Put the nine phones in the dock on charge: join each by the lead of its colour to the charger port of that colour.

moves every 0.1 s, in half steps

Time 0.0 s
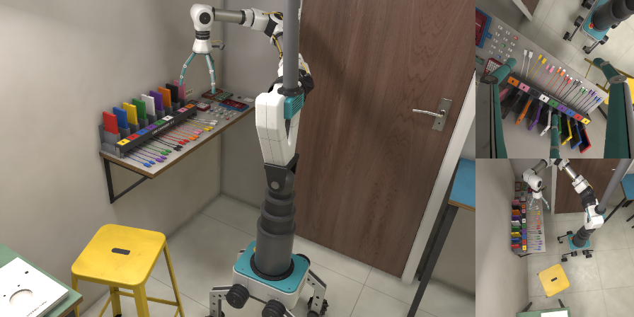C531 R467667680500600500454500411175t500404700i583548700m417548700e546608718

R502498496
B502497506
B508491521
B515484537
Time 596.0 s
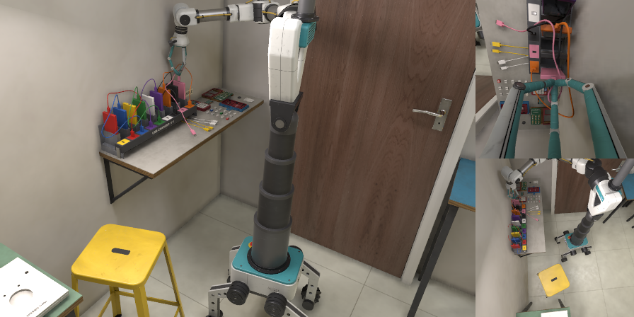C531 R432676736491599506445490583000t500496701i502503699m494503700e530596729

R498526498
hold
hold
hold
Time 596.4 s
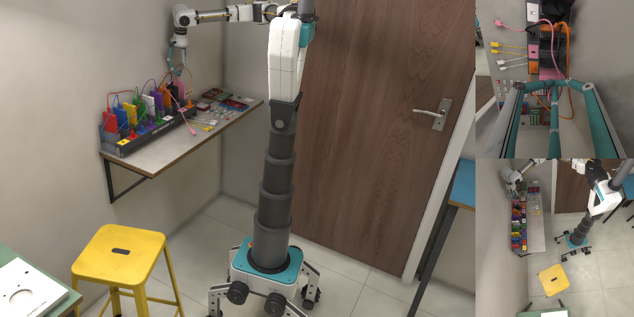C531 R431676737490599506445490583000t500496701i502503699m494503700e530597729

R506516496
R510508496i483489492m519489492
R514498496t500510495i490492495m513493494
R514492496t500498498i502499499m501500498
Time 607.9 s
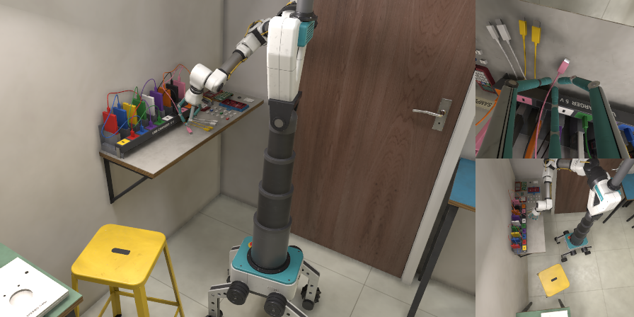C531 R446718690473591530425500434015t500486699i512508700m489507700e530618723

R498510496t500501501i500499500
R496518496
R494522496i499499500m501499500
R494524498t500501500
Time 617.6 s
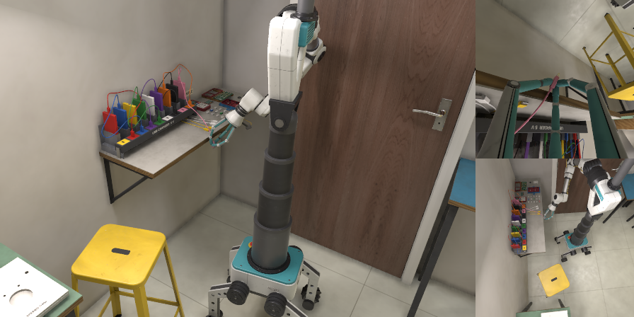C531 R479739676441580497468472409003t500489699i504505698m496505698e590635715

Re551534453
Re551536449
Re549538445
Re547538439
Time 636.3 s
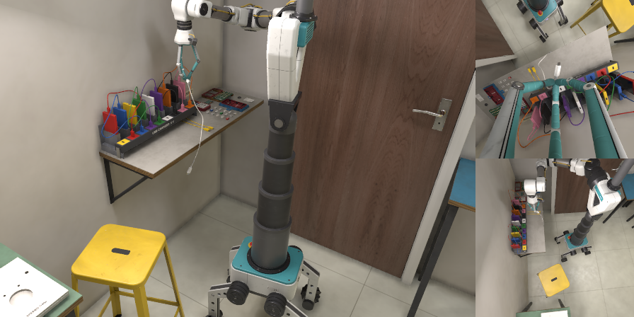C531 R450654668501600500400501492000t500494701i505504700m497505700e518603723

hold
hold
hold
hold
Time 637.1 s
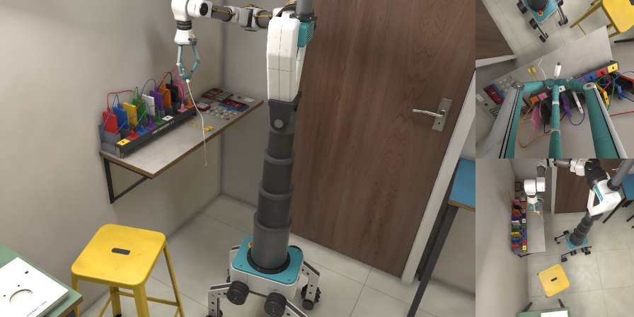C531 R450655668501600500400501492000t500494701i505504700m497505700e518603723

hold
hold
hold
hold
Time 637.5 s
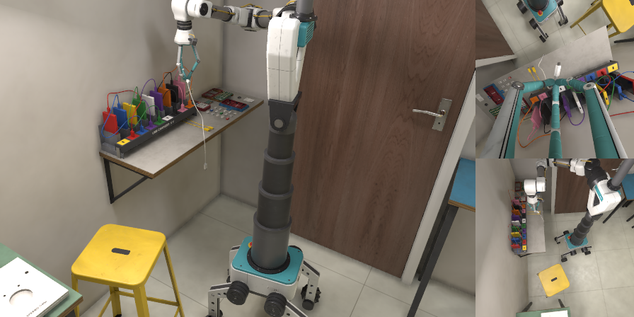C531 R450655668501600500400501492000t500494701i505504700m497505700e518603723

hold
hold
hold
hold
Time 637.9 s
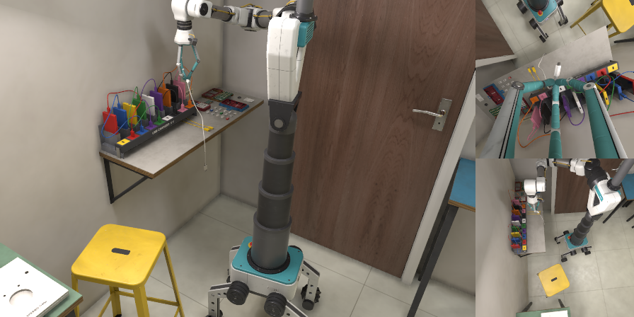C531 R450654668501600500400501492000t500494701i505504700m497505700e518603723

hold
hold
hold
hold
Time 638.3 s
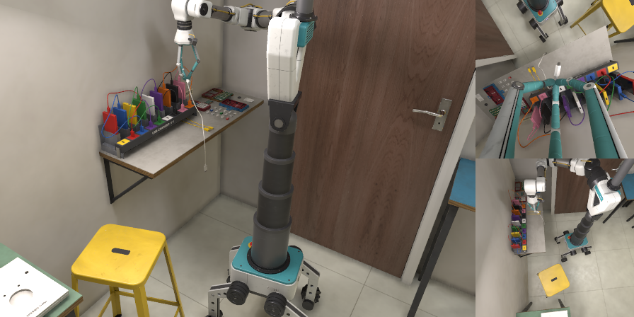C531 R450654668501600500400501492000t500494701i505504700m497505700e518603723

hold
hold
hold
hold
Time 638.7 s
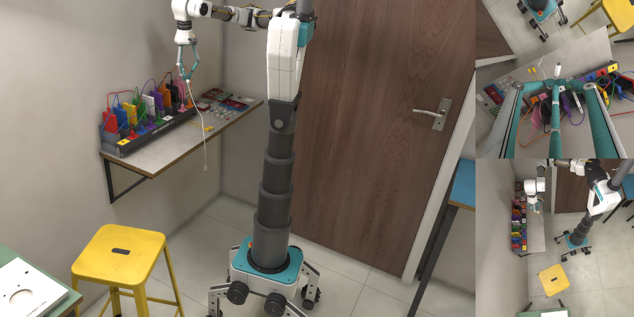C531 R450654668501600500400501492000t500494701i505504700m497505700e518603723

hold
R506480496500504500500e508478508
R512462494500510500500e508454512
R518438492500514502500e508428514
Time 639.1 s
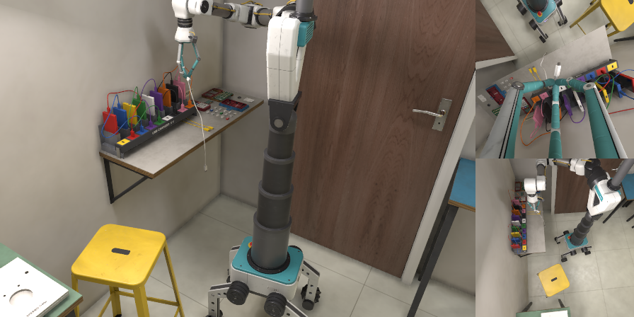C531 R451651667501600500400501496000t500494701i505504700m497505700e519600724

R524426489500518500500e512424516
R526418489500520500500e514416514
R526416489500520500500
R522416491500520500500
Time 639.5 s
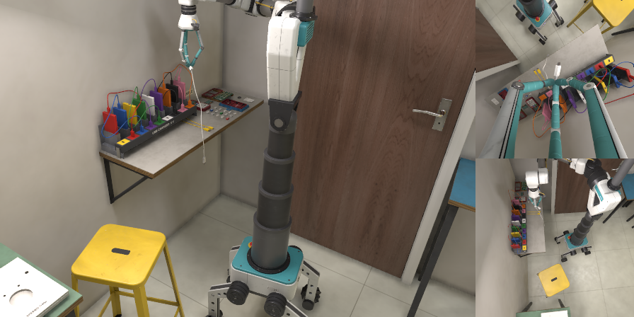C531 R454640666500600500400500505000t500494701i505504700m497505700e520587726

R520418490500520500500
R516420494500520498500e512428502
R512426494500518498500e514426502
R508430498500516500500e516430500
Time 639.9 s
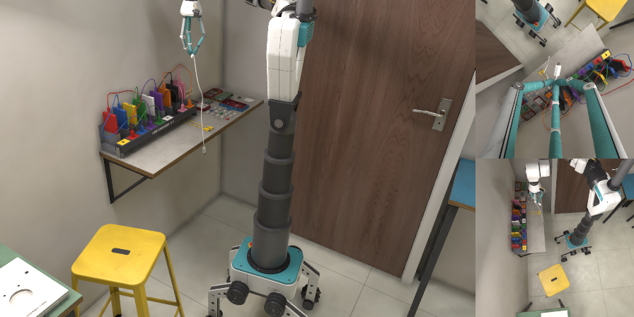C531 R457625666500600500402500518000t500494701i505504700m497505700e521576726

R506432498500516500500e516442500
R502434500500516500500e510448496
R500434500500514500500e510446494
R496438502500516500500e512448494
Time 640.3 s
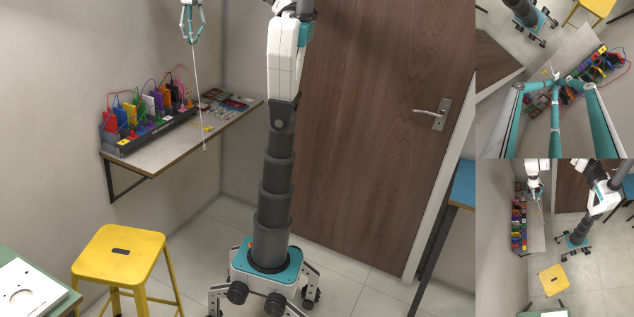C531 R457614666500600500404500527000t500496700i505503700m496503700e522567725

R492442506500516500500t500507497i492494497m507495497e510456494
R486454510500516500500e504470494
R482466514500514500500t500507498i491495497m508494497e504472494
R476480515500512500500t500508497i490495496m509494496e506472494
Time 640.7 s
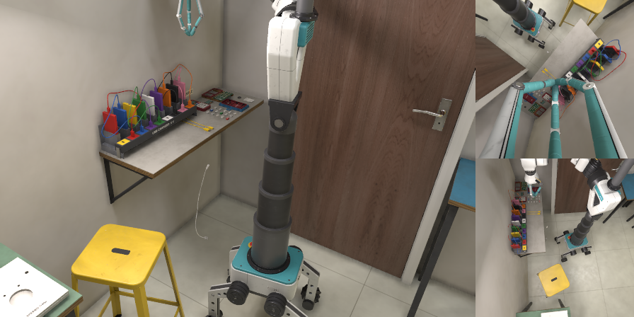C531 R455607668500600500406500535000t500495700i505503700m496503700e522560724

R474486517502512500500e502478494
R474490517502510500500e498490496
R474492515502510500500t500507498i492495497m507495498
R480496510
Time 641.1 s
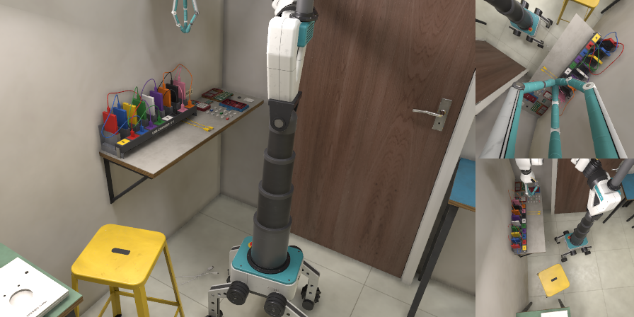C531 R450606672501600500409501541000t500495700i505503700m496504700e522556722

R490496504m507495497
R498498498500502502500t500506498i493496497m506495497
Rt500505498i494496497m505496497
Ri493496497
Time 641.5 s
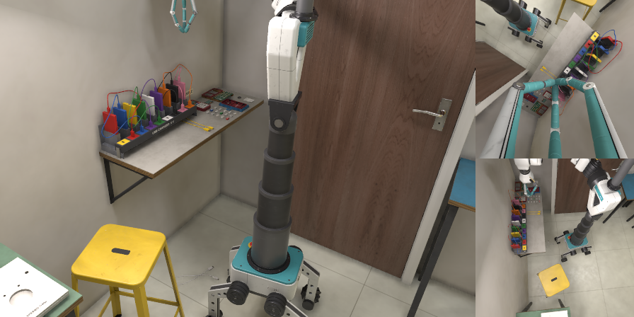C531 R449606672500600500409500542000t500495700i506503700m496504700e521556722

Rm506496497
Rt500506497i492496497m507495497
R502496496
hold
Rt500506498
Rm506496497
hold
R502498494
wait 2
B497500500
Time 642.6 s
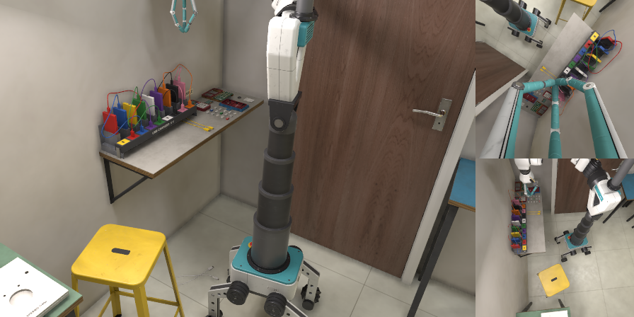C531 R449606672500600500409500542000t500495700i505503700m496504700e521556722

B487502500
Ri493495497 B472505500
Rm506496498 B459508500
Rt500505498 B450510500
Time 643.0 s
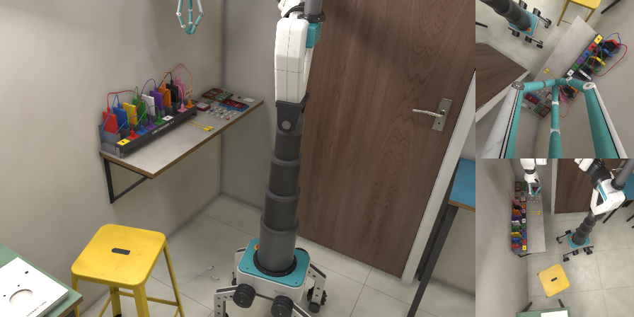C531 R458606668500600500409500542000t500495700i505503700m496504700e530556717

Ri493496497 B444511500
B441511501
B443510501
B450509500
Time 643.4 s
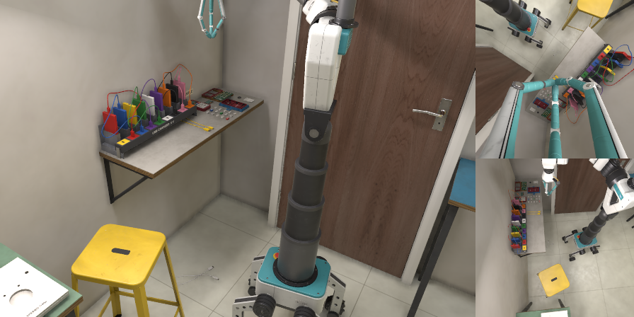C531 R480606653500600501409500542000t500495700i505503700m496504700e552556704

B459507500
B472505500
B486502500
R496500502
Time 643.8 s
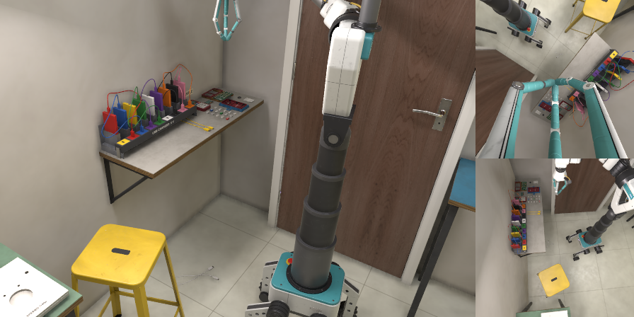C531 R492605647500600501409500542000t500495700i505503700m496504700e564557698

hold
hold
hold
hold
